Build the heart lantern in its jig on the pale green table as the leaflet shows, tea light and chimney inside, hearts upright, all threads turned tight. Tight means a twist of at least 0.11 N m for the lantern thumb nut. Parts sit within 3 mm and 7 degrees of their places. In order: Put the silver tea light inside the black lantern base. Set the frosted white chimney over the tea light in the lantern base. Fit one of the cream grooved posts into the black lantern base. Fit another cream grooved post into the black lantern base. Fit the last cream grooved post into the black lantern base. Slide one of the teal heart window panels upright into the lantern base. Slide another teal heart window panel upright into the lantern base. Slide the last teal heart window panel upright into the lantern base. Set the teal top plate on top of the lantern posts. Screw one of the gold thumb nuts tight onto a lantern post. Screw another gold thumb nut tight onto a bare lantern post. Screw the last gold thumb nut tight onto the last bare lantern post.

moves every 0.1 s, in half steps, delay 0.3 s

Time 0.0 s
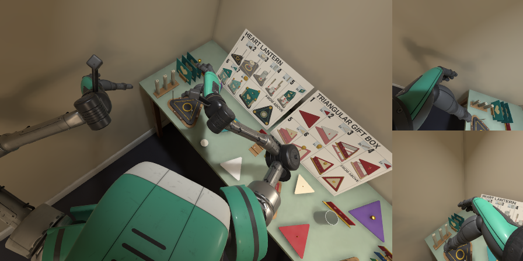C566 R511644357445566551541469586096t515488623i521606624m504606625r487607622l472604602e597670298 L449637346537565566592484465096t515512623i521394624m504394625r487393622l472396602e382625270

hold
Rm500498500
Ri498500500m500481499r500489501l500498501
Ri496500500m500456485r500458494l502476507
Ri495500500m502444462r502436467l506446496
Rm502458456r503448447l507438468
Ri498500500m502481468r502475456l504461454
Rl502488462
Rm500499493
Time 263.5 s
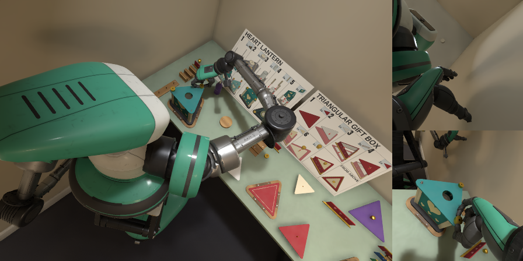C566 R527703393499600501400499506006t515532607i521563609m507544571r490540565l479540558e580641318 L397677355449447567439578515096t515512623i521394624m504394625r487393622l472396602e377688255

Rt502497500i500504500
Rt498498500i501503500
Rt492499500i506501500
Rt488501500i511498500
Rt487503500i511496500
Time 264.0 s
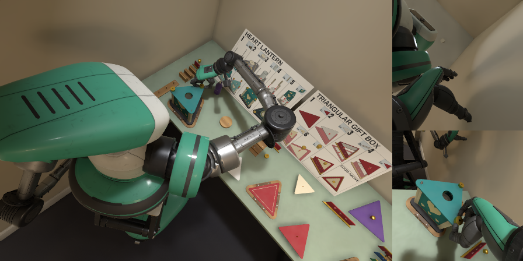C566 R527703393499600501400499506012t520528607i518566608m507544571r490540565l479540558e580641318 L397677355449447567439578515096t515512623i521394624m504394625r487393622l472396602e377688255

Rt492504500i507495500
Rt498506499i501494499
Rt504507499i497493498
Rt505507499i495493498
Rt505504499
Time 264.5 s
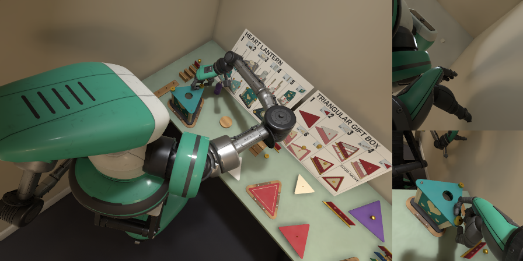C566 R527703393499600501400499506007t505531607i530562608m507544571r490540565l479540558e580641318 L397677355449447567439578515096t515512623i521394624m504394625r487393622l472396602e377688255

Rt505503499i497496499
Rt506503498i496497498
Rt507503498i496497498
Rt508503498i495497498
Rt508503498i495497498
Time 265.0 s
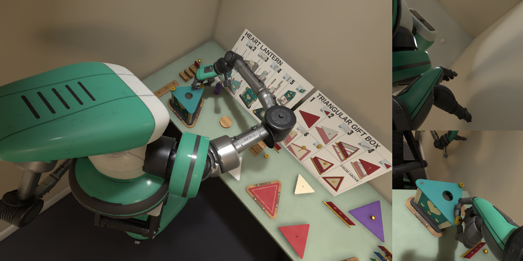C566 R527703393499600501400499506003t508533607i527559608m507544571r490540565l479540558e580641318 L397677355449447567439578515096t515512623i521394624m504394625r487393622l472396602e377688255

Rt508503497i495496497
Rt507503497i496495497
hold
Rt502498499i498501499
Rt502496500i499504500
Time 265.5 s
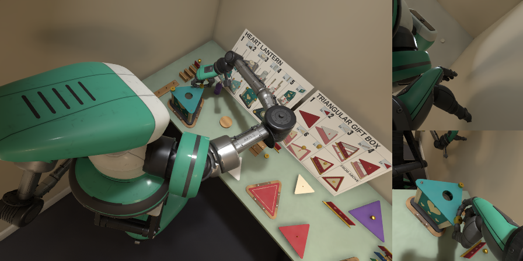C566 R527703393499600501400499506007t516532607i520563609m507544571r490540565l479540558e580641318 L397677355449447567439578515096t515512623i521394624m504394625r487393622l472396602e377688255

Rt500497500
Rt496498500i504502500
Rt490500500i510499500
Rt487502500i512496500
Rt490504500i509495500
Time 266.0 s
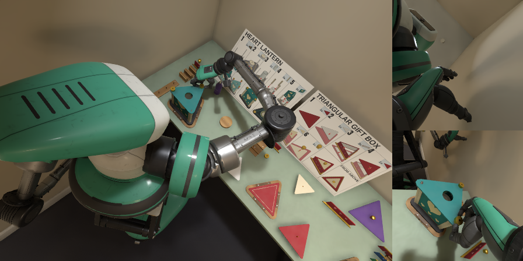C566 R527703393499600501400499506012t519528607i517567608m507544571r490540565l479540558e580641318 L397677355449447567439578515096t515512623i521394624m504394625r487393622l472396602e377688255

Rt496505499i503494499
Rt501507499i498493498
Rt504507499i495492498
Rt505505500i496495499
Rt505504499
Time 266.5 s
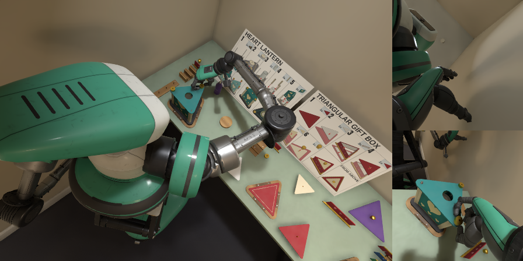C566 R527703393499600501400499506006t506532606i530561608m507544571r490540565l479540558e580641318 L397677355449447567439578515096t515512623i521394624m504394625r487393622l472396602e377688255

Rt506503498i497497498
Rt506503498i496497498
Rt507503498i495497498
Rt508503498i494497498
Rt508503498i494496498
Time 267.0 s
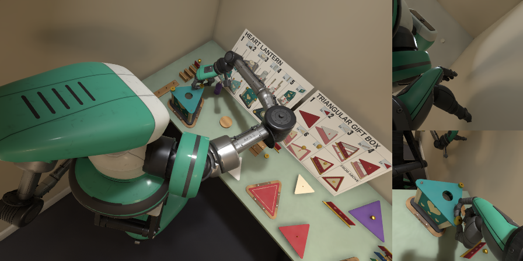C566 R527703393499600501400499506003t509533607i527559608m507544571r490540565l479540558e580641318 L397677355449447567439578515096t515512623i521394624m504394625r487393622l472396602e377688255

Rt508503497
hold
Rt503498499i499500499
Rt502497499i499503499
Rt501497499i499504499
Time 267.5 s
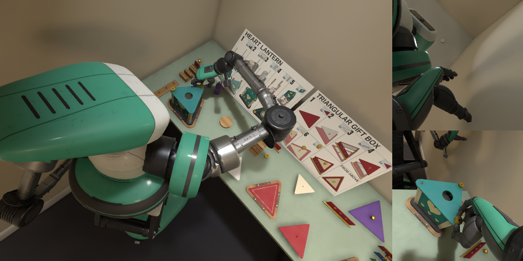C566 R527703393499600501400499506007t517531607i519563609m507544571r490540565l479540558e580641318 L397677355449447567439578515096t515512623i521394624m504394625r487393622l472396602e377688255

Rt498498500i502503500
Rt492500500i507500500
Rt487501500i511497500
Rt487503500i510495500
Rt493504500i506495500
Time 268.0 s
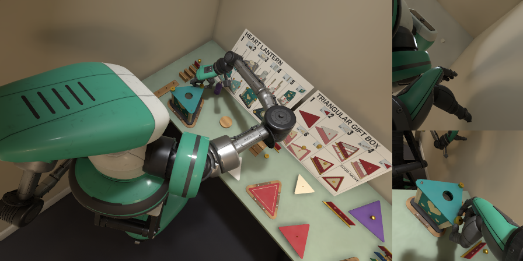C566 R527703393499600501400499506013t518528606i519567608m507544571r490540565l479540558e580641318 L397677355449447567439578515096t515512623i521394624m504394625r487393622l472396602e377688255

Rt500506500i501494499
Rt504507499i496493498
Rt506506499i496494498
hold
Rt505503499i497496499
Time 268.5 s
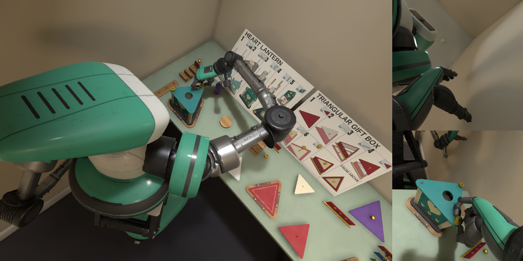C566 R527703393499600501400499506004t506533607i529560608m507544571r490540565l479540558e580641318 L397677355449447567439578515096t515512623i521394624m504394625r487393622l472396602e377688255

Rt506503498i496497498
Rt507503498i495497498
Rt507503498i494497498
Rt508503498i494496498
Rt508503497i495495497
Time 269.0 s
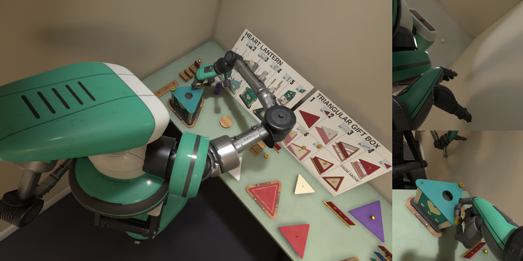C566 R527703393499600501400499506004t510533607i526560608m507544571r490540565l479540558e580641318 L397677355449447567439578515096t515512623i521394624m504394625r487393622l472396602e377688255

hold
Rt504499499i499499499
Rt502498499i499502499
Rt502497499i499504499
Rt499497499i500503499
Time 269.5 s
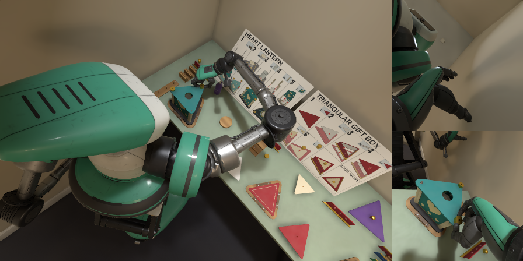C566 R527703393499600501400499506007t518531607i518563608m507544571r490540565l479540558e580641318 L397677355449447567439578515096t515512623i521394624m504394625r487393622l472396602e377688255

Rt494499500i505501500
Rt489501500i510498500
Rt487503500i512496500
Rt491503500i508495500
Rt497505500i502494500
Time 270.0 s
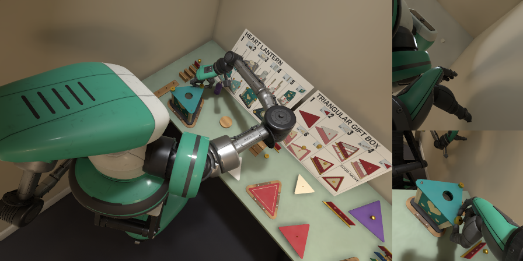C566 R527703393499600501400499506012t516528606i520566608m507544571r490540565l479540558e580641318 L397677355449447567439578515096t515512623i521394624m504394625r487393622l472396602e377688255

Rt502507499i497493499
Rt505508499i496493498
Rt505505499
Rt505503499i497496499
Rt506503498i496497498
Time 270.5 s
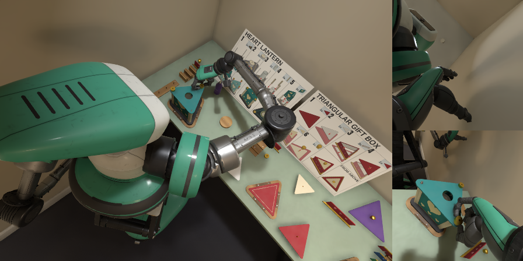C566 R527703393499600501400499506003t506534606i528559608m507544571r490540565l479540558e580641318 L397677355449447567439578515096t515512623i521394624m504394625r487393622l472396602e377688255

Rt507502498i495497498
Rt507503498i494498498
Rt508502498i494497498
Rt508503498i495496498
Rt507503497i496495497
hold
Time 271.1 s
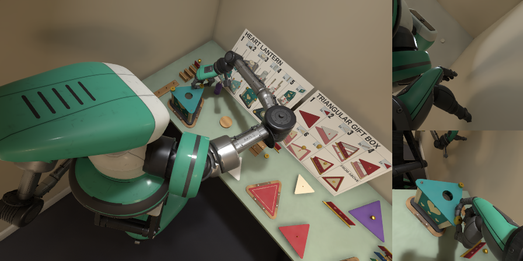C566 R527703393499600501400499506005t511533607i525561609m507544571r490540565l479540558e580641318 L397677355449447567439578515096t515512623i521394624m504394625r487393622l472396602e377688255

Rt503498499i499500499
Rt502497500i500503500
Rt501497500i500504500
Rt496498500i503503500
Rt491500500i508500500
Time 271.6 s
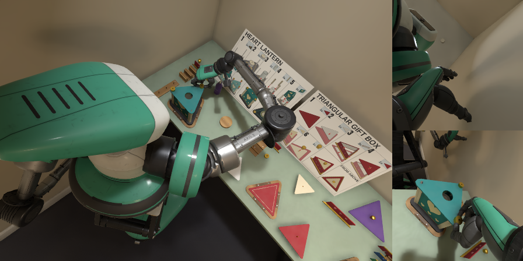C566 R527703393499600501400499506008t519531607i518563608m507544571r490540565l479540558e580641318 L397677355449447567439578515096t515512623i521394624m504394625r487393622l472396602e377688255

Rt487502500i512496500
Rt489503500i510495500
Rt494504499i504494499
Rt501506499i499493498
Rt505508499i496493498
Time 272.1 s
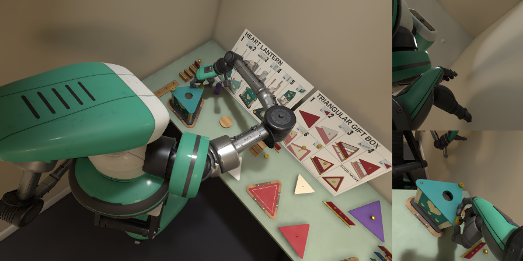C566 R527703393499600501400499506011t511529607i525566608m507544571r490540565l479540558e580641318 L397677355449447567439578515096t515512623i521394624m504394625r487393622l472396602e377688255

Rt505506499
Rt505504499i497496499
Ri496497499
Rt506503498i495497498
Rt507503498i495497498
